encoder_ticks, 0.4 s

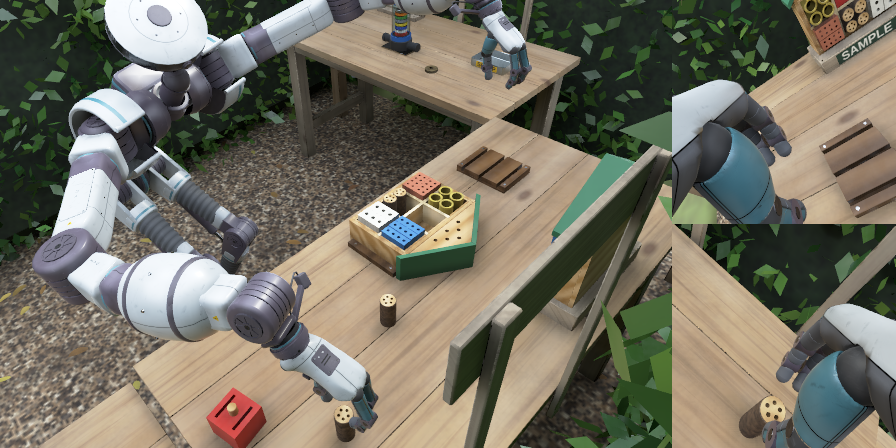R joints 130 53 -80 62 78 -65 13, 974 -523 111, 0 1 -100, 100 -6 0, 46, tips 21 25 153, 30 91 155, 5 91 155. L joints 154 51 -107 62 108 -64 -9, 941 471 244, 1 0 -100, -95 30 0, 51, tips 21 -23 153, 30 -94 155, 6 -94 154. Torso joints 248. Camera 1230 -882 940, -40 62 -68, 87 49 -7
3522,2648,1142,2754,2931,1308,2201,46,21,25,153,30,91,155,5,91,155,3800,2629,836,2750,3272,1314,1948,51,21,-23,153,30,-94,155,6,-94,154,248

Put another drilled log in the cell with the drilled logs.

3504,2653,1143,2763,2923,1325,2209,46,21,24,153,30,91,155,5,91,155,3799,2628,836,2749,3272,1314,1948,51,21,-22,153,30,-94,155,6,-94,154,248
